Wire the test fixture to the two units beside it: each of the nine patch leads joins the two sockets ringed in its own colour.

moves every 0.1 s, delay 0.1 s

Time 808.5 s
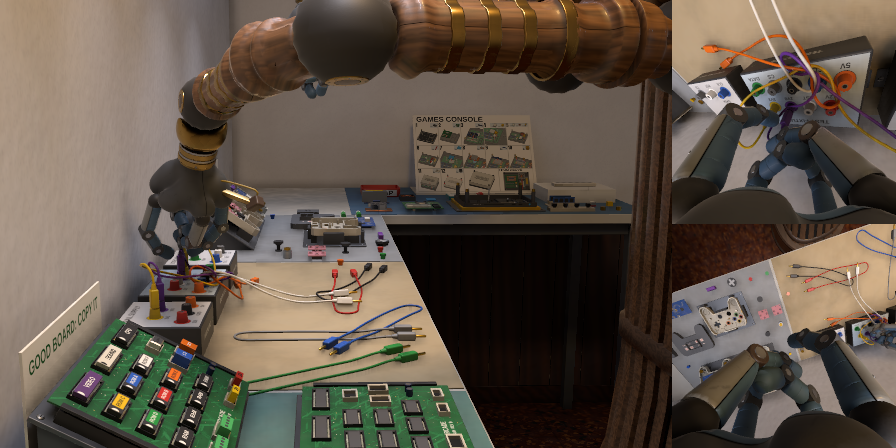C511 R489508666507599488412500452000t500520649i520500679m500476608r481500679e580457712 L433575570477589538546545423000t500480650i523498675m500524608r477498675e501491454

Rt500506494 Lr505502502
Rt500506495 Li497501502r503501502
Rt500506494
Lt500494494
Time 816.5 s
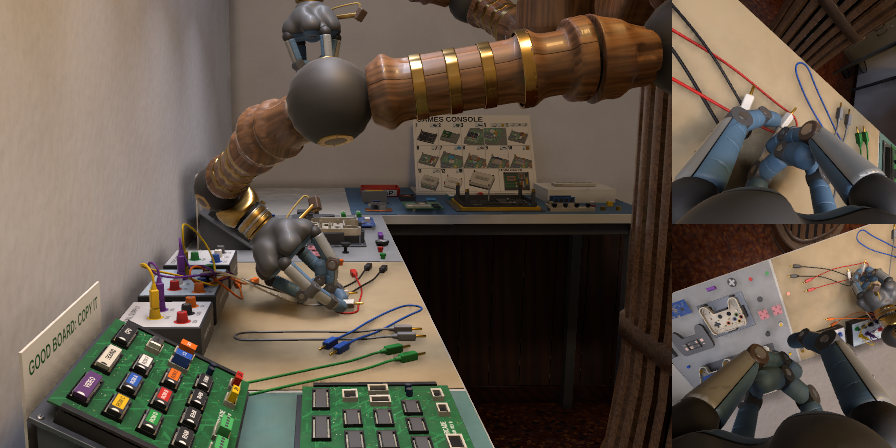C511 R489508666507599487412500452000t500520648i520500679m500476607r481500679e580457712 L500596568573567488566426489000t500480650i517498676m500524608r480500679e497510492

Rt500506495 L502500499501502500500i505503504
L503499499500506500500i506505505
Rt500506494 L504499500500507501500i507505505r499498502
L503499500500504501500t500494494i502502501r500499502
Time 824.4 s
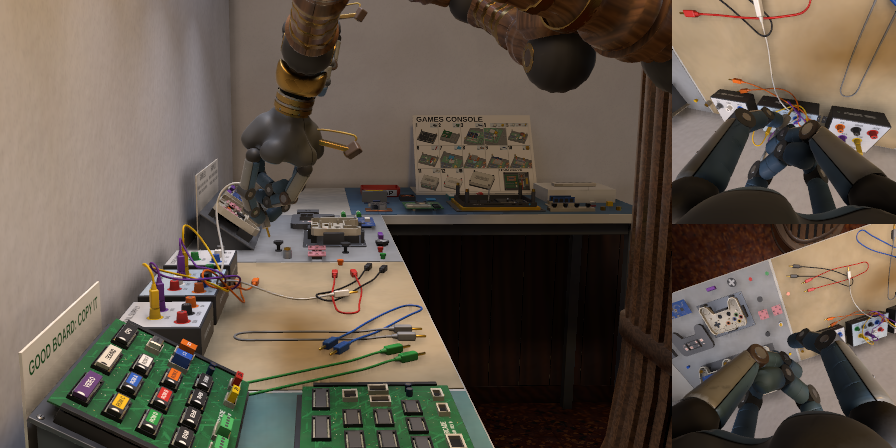C511 R489508666507599487412500452000t500520648i520500679m500476607r481500679e580457712 L468557560472592528566539436000t500480648i514500677m500524608r489501676e509464444

Rt500506494 L468499492512509511500
Rt500506494 L466501492512509510500
Rt500506495 L463502493513509510500e508534477
Rt500506494 L460504495513508510500e507534481
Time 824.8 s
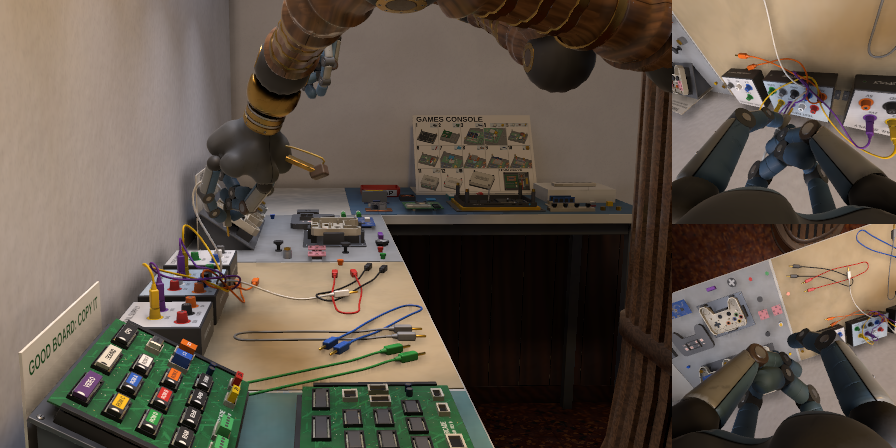C511 R489508666507599487412500452000t500520650i520500679m500476607r481500679e580457712 L450557558463578550547562437000t500480648i514500677m500524607r489501676e514478428

L461507501512506509500e501536492
Rt500506491 L464510507510504507500e495534503
Rt500506491 L476514507507502504500
L490518504503500502500
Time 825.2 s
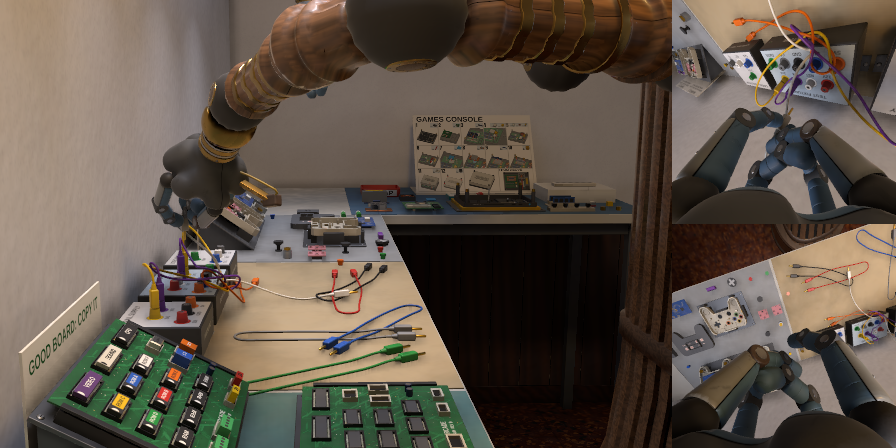C511 R489508666507599488412500452000t500520648i520500679m500476608r481500679e580457712 L435561560460567563536574444000t500480648i514500677m500524608r489501676e514491427

L498513502
L500506500
Rt500506494
Rt500506494
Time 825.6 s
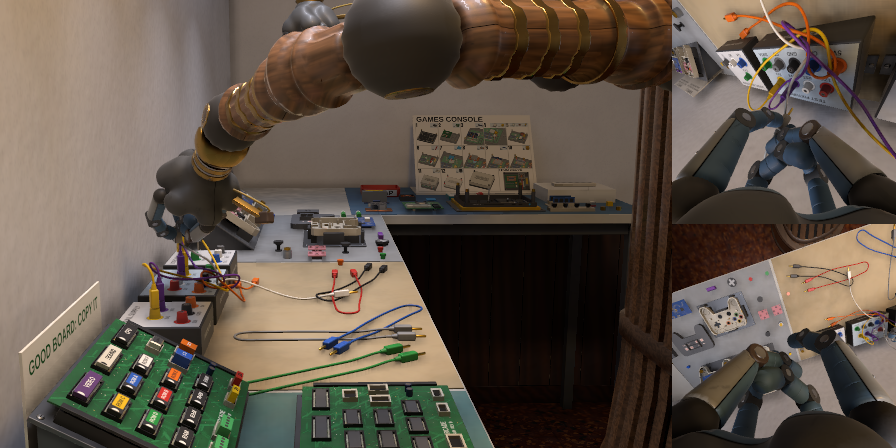C511 R489508666507599488412500452000t500520648i520500679m500476607r481500679e580457712 L434564561460566563536575444000t500480648i514500677m500524607r489501676e513494428

Rt500506495
hold
L501500499
Rt500506491 L501505499
L501511499500500499500
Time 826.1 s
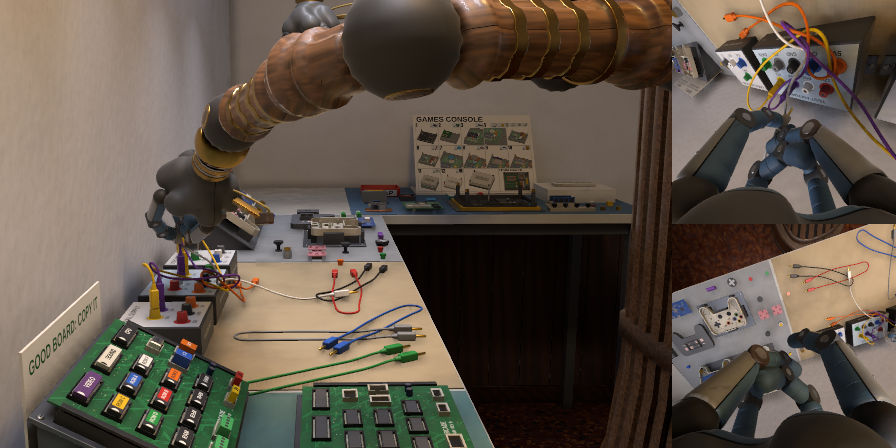C511 R489508666507599487412500452000t500520650i520500679m500477608r481500679e580457712 L434565561459566563536575444000t500480649i514500677m500525607r489501676e513495428

L500514499e497505505
Rt500506493 L499513499499500499500e497504505
L500508499e497504505
Rt500506494 L501504499
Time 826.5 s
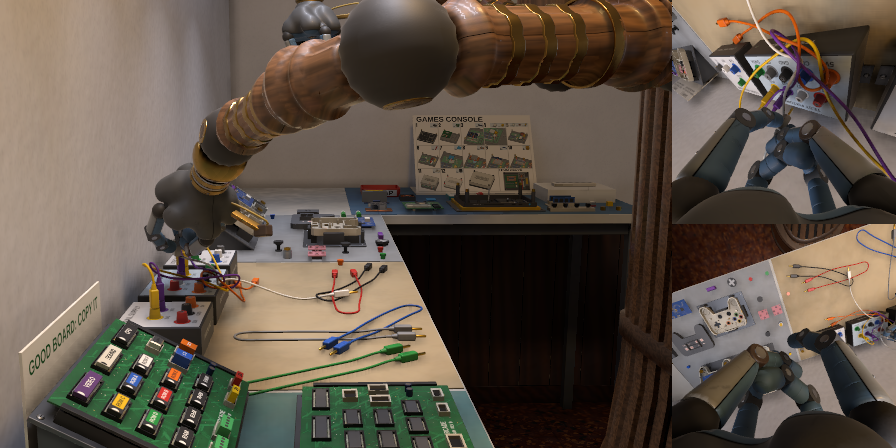C511 R489508666507599488412500452000t500520648i520500679m500476607r481500679e580457712 L433571561461567563537574444000t500480648i514500677m500524608r489501676e512498430

Rt500506494
Rt500506495
hold
hold
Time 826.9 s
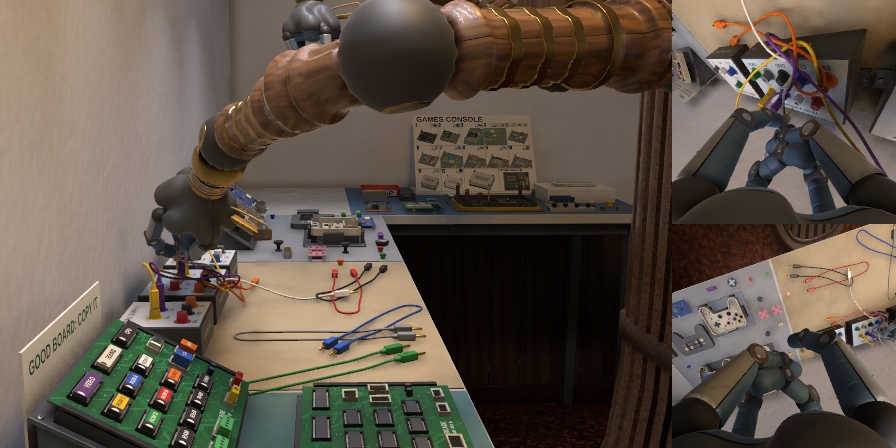C511 R489508666507599488412500452000t500520650i520500679m500476608r481500679e580457712 L433572561461567563537574444000t500480648i514500677m500524607r489501676e512498430

Rt500506491 L502502499
L502504498
L502505498
Rt500506493 L501505499
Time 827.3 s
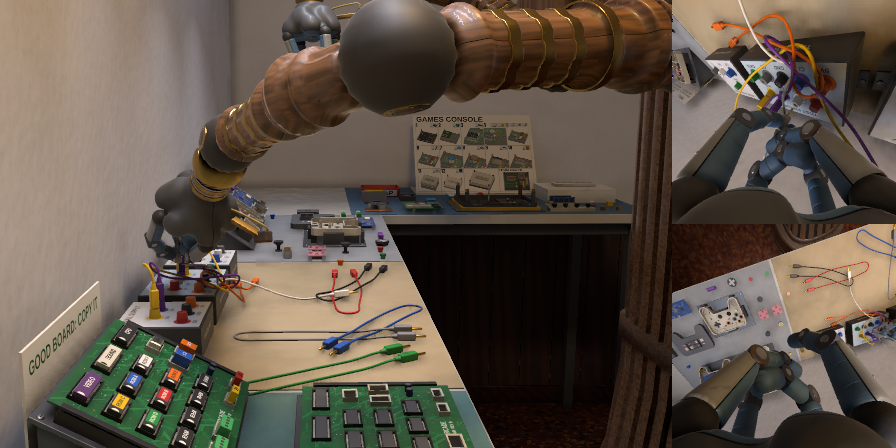C511 R489508666507599487412500452000t500520648i520500679m500476607r481500679e580457712 L433573561461567562537574444000t500480648i514500677m500524608r489501676e513499429

L501504500
Rt500506494 L501503500
Rt500506494 L501502499
Rt500506495 L501502499
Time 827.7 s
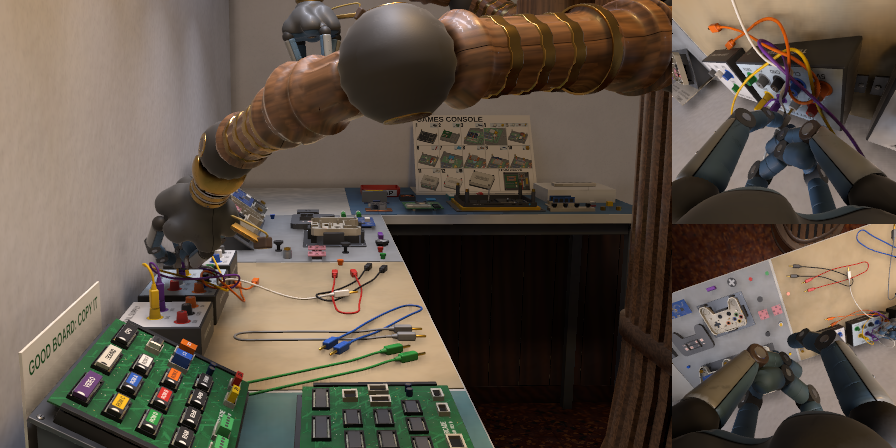C511 R489508666507599488412500452000t500520649i520500679m500476607r481500679e580457712 L433575561461567563537574444000t500480648i514499677m500524607r489501676e512500430

Rt500506494 L502502499
hold
Rt500506491
Rt500506491
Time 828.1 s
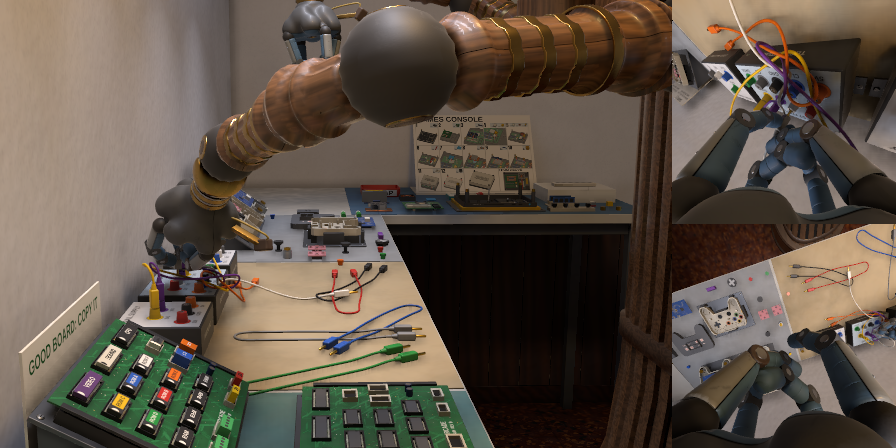C511 R489508666507599488412500452000t500520650i520500679m500477608r481500679e580457712 L433576561461567563537574444000t500480649i514498677m500525607r489500676e513501430

L501501500
L501504500
L501507499
Rt500506494 L501509499
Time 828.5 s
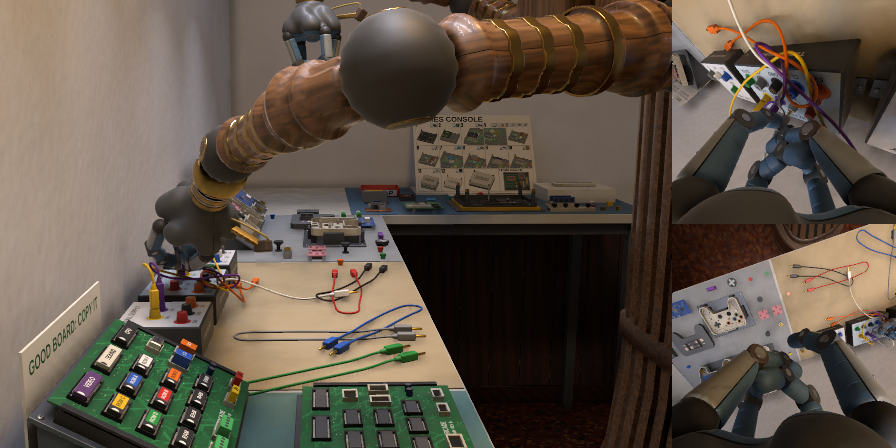C511 R489508666507599487412500452000t500520648i520500679m500476607r481500679e580457712 L433577561460567563537574444000t500480648i514497677m500524608r489499675e513502430

Rt500506494 L501511500
Rt500506495 L501511500
L501513499e498504504
L501514499t500494494e497502505
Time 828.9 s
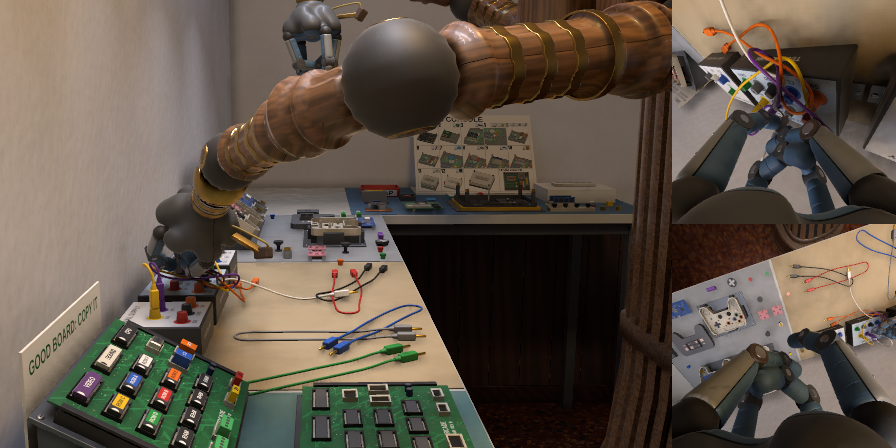C511 R489508666507599488412500452000t500520650i520500679m500476608r481500679e580457712 L433579561460567563536575444000t500480648i515493676m500525607r490496674e513503430

Rt500506491 L501513500t500494495e497506506
Lt500494495r517502489e498505504
Lr517503489
Rt500506493 L500504501t500494492
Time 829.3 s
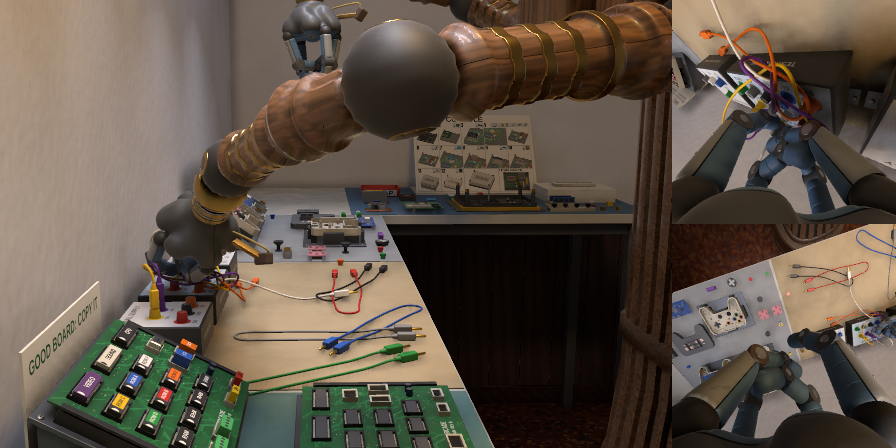C511 R489508666507599488412500452000t500520648i520500679m500476607r481500679e580457712 L434581560460567563536574444000t500480650i515493676m500524608r490496674e513504430

L500501501t500494491
Rt500506494 L500501501
Rt500506494
Rt500506495 L501502500
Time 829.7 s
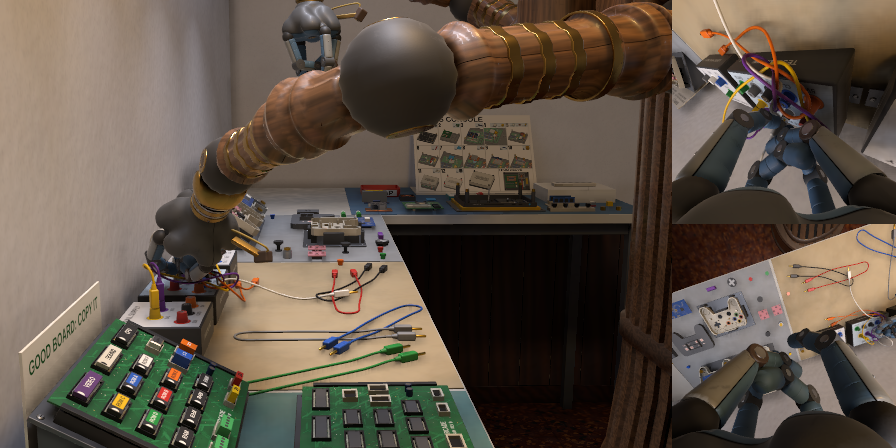C511 R489508666507599487412500452000t500520650i520500679m500476607r481500679e580457712 L433580561460567563537574444000t500480648i515496677m500524607r490499674e512503430

Rt500506494
Lt500494495i502501499r496500500
Rt500506491 Li510500500r490500500
Rt500506491 Lt500494495
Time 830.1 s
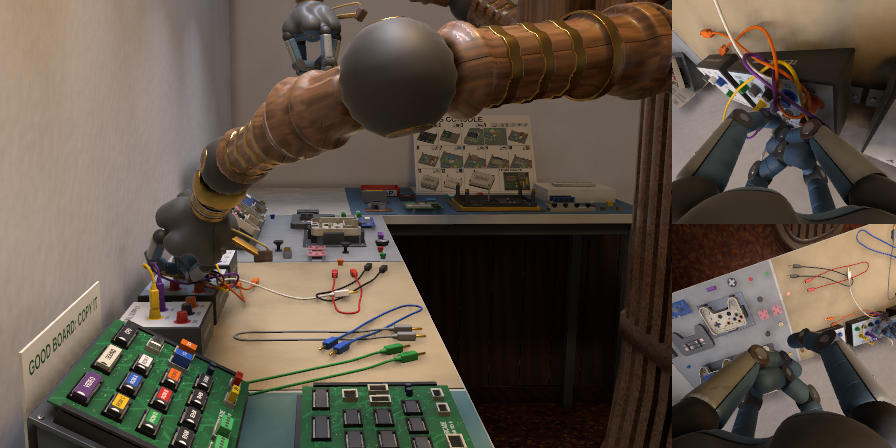C511 R489508666507599488412500452000t500520650i520500679m500476608r481500679e580457712 L433580561461567563537574444000t500480650i518496676m500525607r488499674e512503430

Li510500500r490500500
Rt500506493 Lt500491487i502501501r492500502
Lt500490486i497501501r496500502
Rt500506494 Lt500491487i495501501r500500502
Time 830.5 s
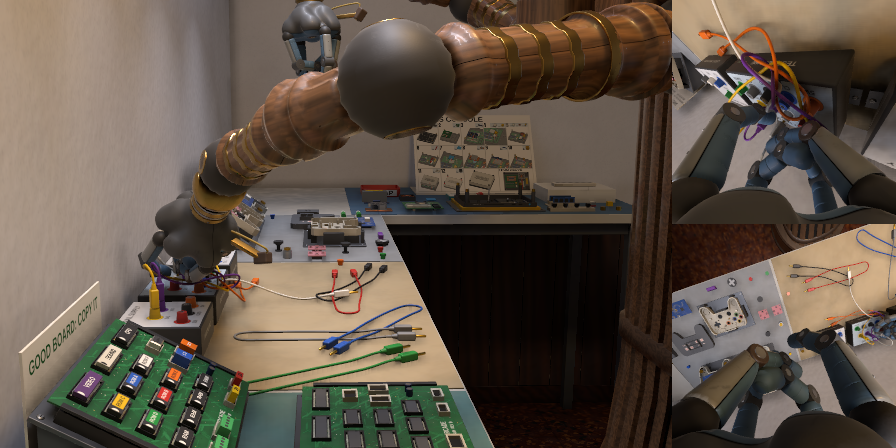C511 R489508666507599488412500452000t500520648i520500679m500476607r481500679e580457712 L433581561461567563537574444000t500479647i524496677m500524607r477499675e512504430

Rt500506494 Lt500493490i496502501r502501502
Rt500506495 Lt500494493i498503501r503501502
Rt500506494 Lt500495494r502501502
Lt500495495i499502501r502500502
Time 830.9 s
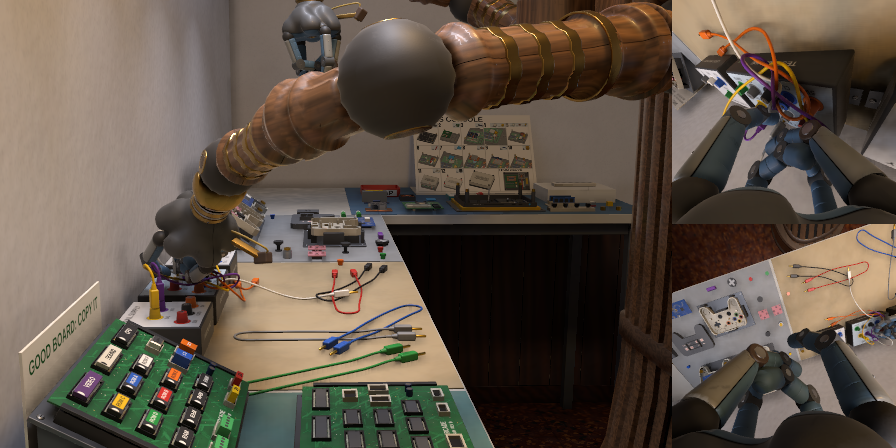C511 R489508666507599488412500452000t500520651i520500679m500476608r481500679e580457712 L433581561461567562537574444000t500480648i520499678m500524607r479500678e512504430

Rt500506491 Lt500495495
Rt500506491 Lt500494495
L501498499500500500500
L501492500497500498500t500493492
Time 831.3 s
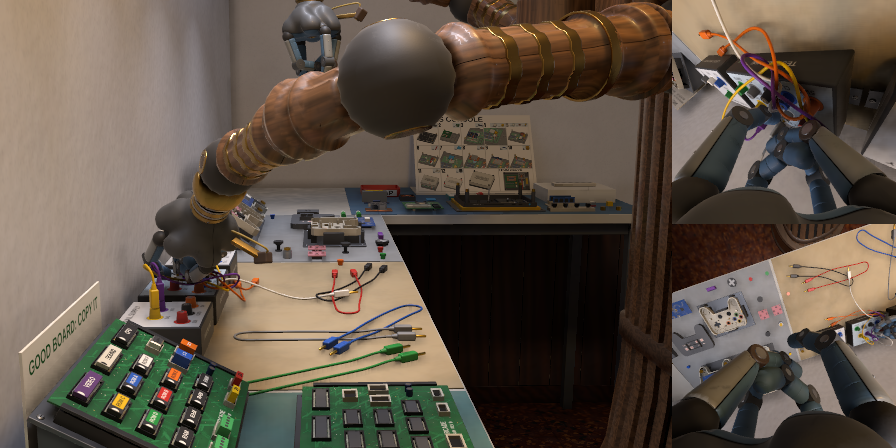C511 R489508666507599488412500452000t500520648i520500679m500476607r481500679e580457712 L433581561461568562537574443000t500480650i520499679m500524608r480500679e512503430

L500485502493500496500t500494491
Rt500506494 L499484503489500494500
Rt500506495 L499486504487500492500t500494492
L500488504486500491500e484469535
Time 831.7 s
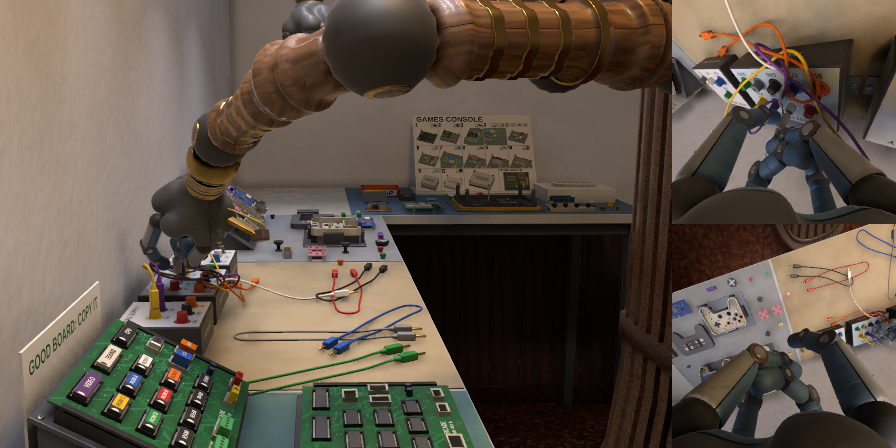C511 R489508666507599488412500452000t500520650i520500679m500476607r481500679e580457712 L433575562467579552543561434000t500480648i520500679m500524607r480500679e507491439

Rt500506494 L500491504486500491500t500494494
L499493503488500492500t500494494
Rt500506491 L500495502491500494500t500494495
hold
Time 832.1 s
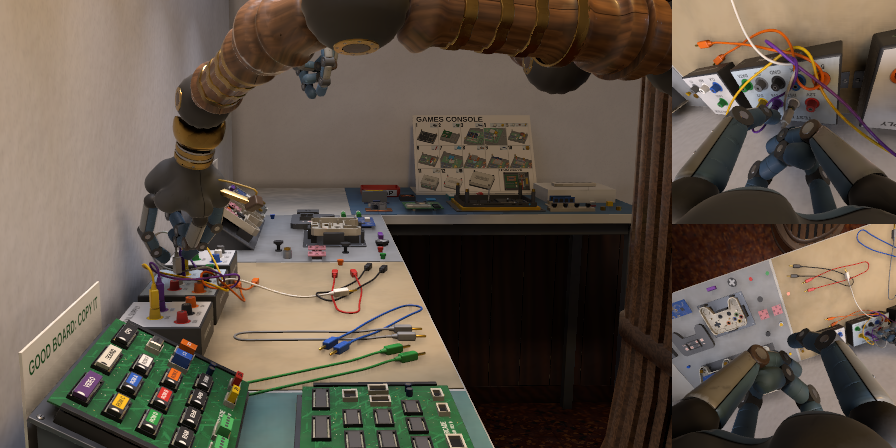C511 R489508666507599488412500452000t500520649i520500679m500476608r481500679e580457712 L433573563477590537549543424000t500480650i520500679m500524607r480500679e503483451

hold
Rt500506493 Lt500493491
hold
Rt500506494 Li490500499r510500499
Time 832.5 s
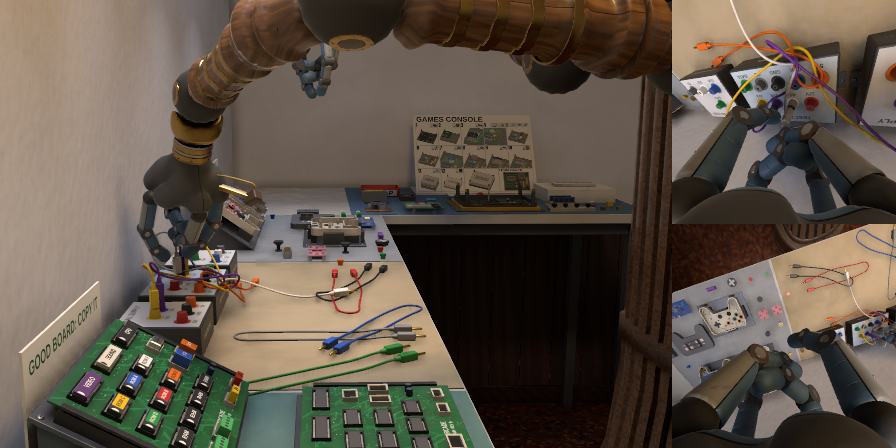C511 R489508666507599488412500452000t500520648i520500679m500476607r481500679e580457712 L433573563477591536549542424000t500480649i520500679m500524607r480500679e503482451

Rt500506494 L501499500i480500488r520500488
Rt500506495 Lt500494493i480500488r520500488
Lt500494494i481501487r519500487
Li481500486r519500486
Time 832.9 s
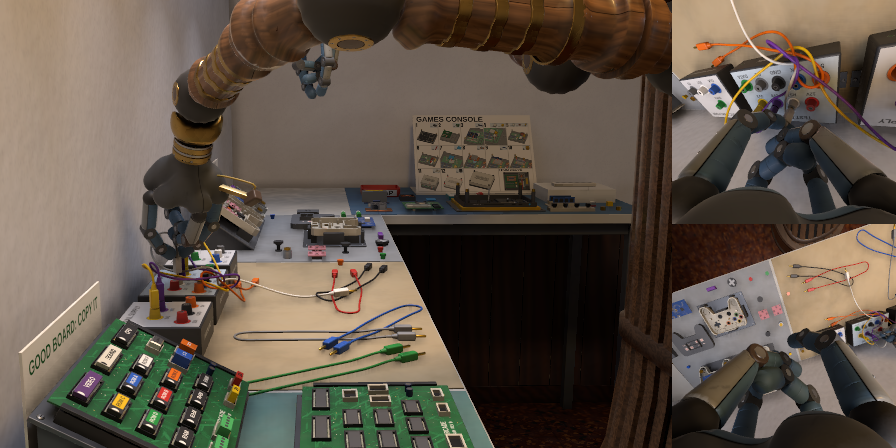C511 R489508666507599487412500452000t500520650i520500679m500476608r481500679e580457712 L432573563477591536549542424000t500480649i511500675m500524607r490500675e503482452

Rt500506491 Lt500495495
hold
hold
Rt500506493 Lt500494492
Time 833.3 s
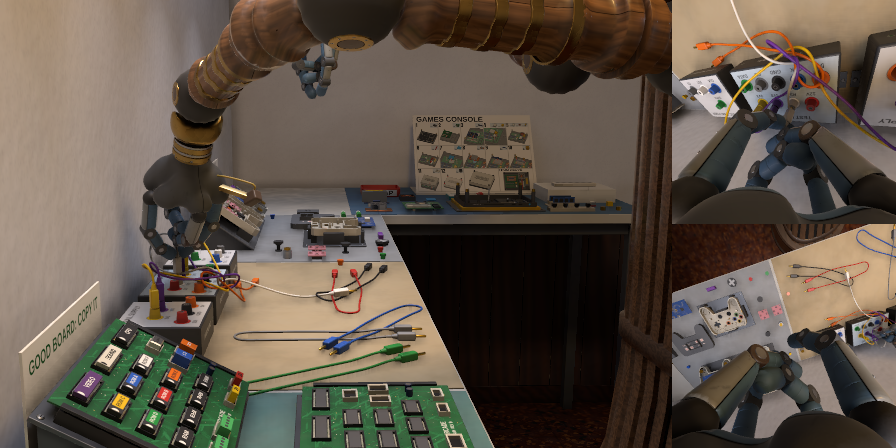C511 R489508666507599488412500452000t500520648i520500679m500476607r481500679e580457712 L432573563477591536549542424000t500480649i510500675m500524608r490500675e503482452

Lt500494491
Rt500506494
Rt500506494
Rt500506495
Rt500506494
hold
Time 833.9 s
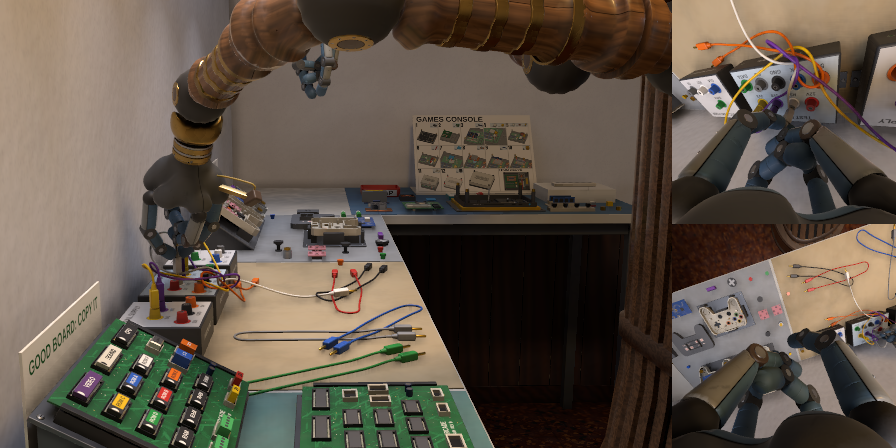C511 R489508666507599488412500452000t500520651i520500679m500476608r481500679e580457712 L432573563477591536549542424000t500480647i510500675m500525607r490500675e503482452

Rt500506491
Rt500506491
L502498499
hold
